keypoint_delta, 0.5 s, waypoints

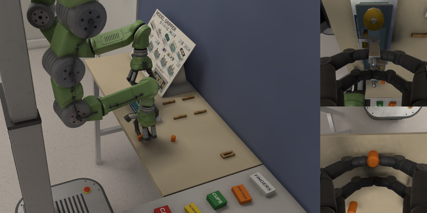R 14 1041 1153, 0 100 0, -43 0 90, 13, tips 19 -14 130, 18 14 131, -18 6 128, -18 -6 128. L -9 934 1359, 9 97 -22, 92 1 39, 11, tips 18 14 131, 18 -13 131, -18 -6 128, -18 6 128. Base. Camera 1050, 5 60 80, 100 -8 0

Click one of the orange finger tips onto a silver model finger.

R499477501495500512506500489t500508496i500487493m500494497r500506497 L500508500505501502495501497t500503500i500498500m500498500r500502500 B500500500
